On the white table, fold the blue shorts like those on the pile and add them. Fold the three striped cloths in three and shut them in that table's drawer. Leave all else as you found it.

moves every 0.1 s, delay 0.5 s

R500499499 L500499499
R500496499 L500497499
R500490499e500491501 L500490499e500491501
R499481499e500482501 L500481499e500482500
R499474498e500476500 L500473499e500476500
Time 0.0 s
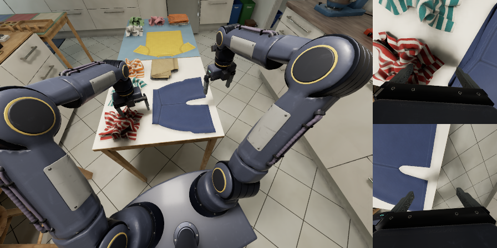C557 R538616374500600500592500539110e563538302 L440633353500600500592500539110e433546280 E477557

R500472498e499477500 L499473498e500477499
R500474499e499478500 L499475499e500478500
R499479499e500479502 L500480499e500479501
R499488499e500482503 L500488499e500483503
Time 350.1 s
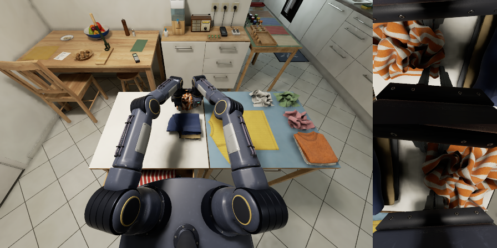C556 R516689412493600504482495598001e544609338 L490689409507600502502502400019e461605337 E500556

L500503500499500500495
L499503502
L499502501
L500503500
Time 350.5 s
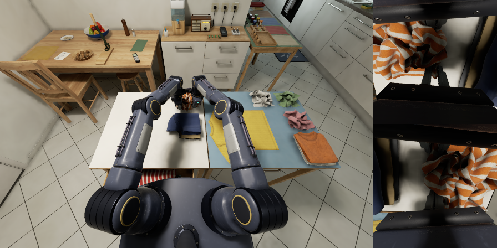C556 R516689412493600504482495598001e544609338 L490689410507600502502502400008e462607337 E500556

hold
hold
hold
hold
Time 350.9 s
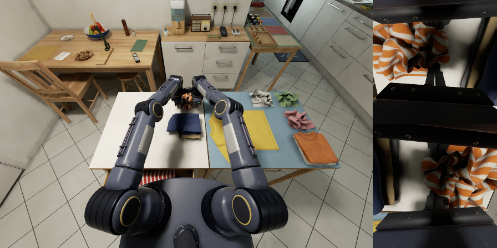C556 R516689412493600504482495598001e544609338 L490689411507600501502501400002e464610337 E500556

L499502498
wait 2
R501497497 L499497498501501499500
R501491497500501501500 L498491497502501499500
R502483497 L497484496502500500500
R501478496501501500500 L497478495502499500500
R501476495501501500500 L497476495502500500500
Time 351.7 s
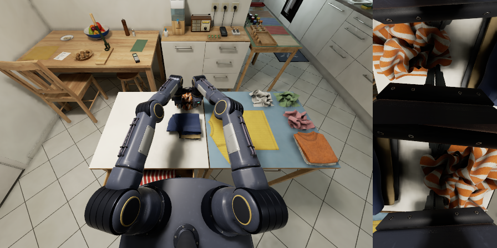C556 R516689412493600504482495598001e544609338 L490689411507600501502501400002e464612337 E500556

R501476495501501500500 L496476496502500500500
R502475496502502500500 L495475497503500500500
R502473498504503500500 L494473497504500500500
R501471498505503500500 L492471498505501501500
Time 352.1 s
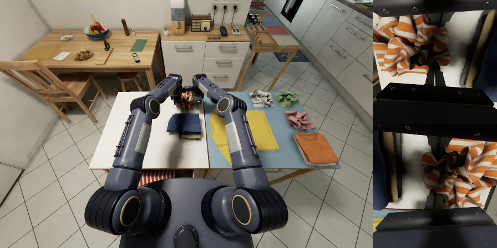C556 R516685411492600504483494598001e546605338 L489685410507600503502503400002e462605337 E500556

R501469497505503500500 L491469498506500501500
R501467497505502500500 L490467498506500501500
R501466497505502500500 L489466498505500501500
R501464498505503500500 L488465498505501501500
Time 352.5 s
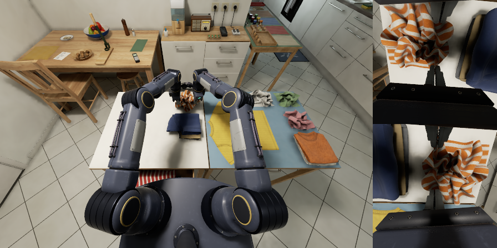C556 R516675410492599507485492599001e549596336 L488675410507599507502507400002e458594335 E500556

R501465497505503499500 L489465498505501501500
R501464497505503499500 L489464498506500501500
R501465497505502500500 L489465498505500501500
R501465497505503500500 L490465497505500501500
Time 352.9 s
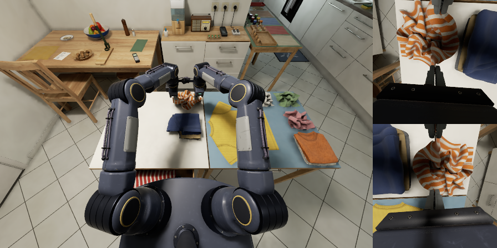C556 R517663410492599514488485598001e552584333 L484663409506599515501515401002e454581331 E500556

R501466497505503500500 L491465497505500501500
R500465496505502500500 L491465496505500501500
R500465495504501499500 L491465496505500501500
R500464494504501499500 L492465495505500501500
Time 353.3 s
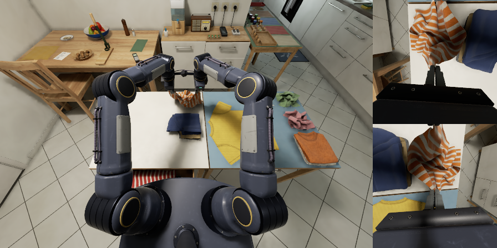C556 R517648409494597522492478597001e554573328 L479648409505597522501522403002e450570326 E500556

R499464493504501500500 L492463494505500500500
R500463492505501500500 L492462492504500500500
R499462492505501500500 L493462492504500500500
R499461492504502499500 L493462492504500501500
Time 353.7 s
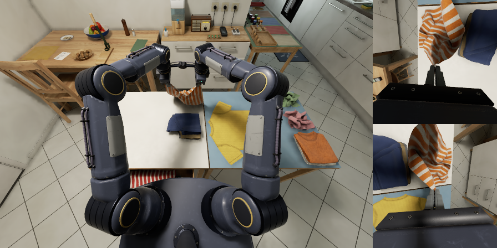C556 R518634408495596529495471596001e555565322 L475634408504596529500529404002e447562320 E500556

R499462491504502499500 L492462491504500501500
R499462491504501499500 L492462491505499501500
R500464491505501500500 L493464491505499501500
R500465492505501500500 L494465492505500501500
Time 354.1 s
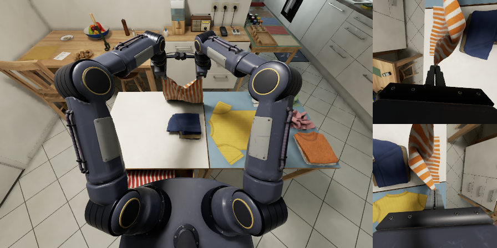C556 R518619406496594535496465594001e556557317 L472619406503594535500535406002e444554313 E500556

R500468492504501500500 L494467492504500500500
R499470493504501499500 L495469492504500500500
R499471493505501499500 L495471493504500501500
R499475494504501500500 L496475494505500501500
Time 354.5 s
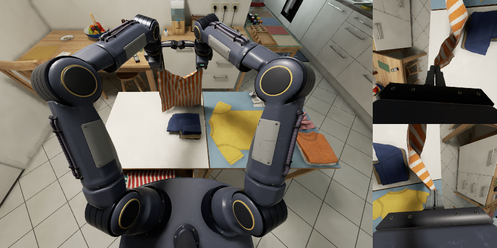C556 R517604403497592540498460592001e556551311 L469604403502591541500541409002e442548306 E500556

R500479495504501500500 L496479495504499500500
R500488497503501500500 L497487497503499500500
R500495498
hold
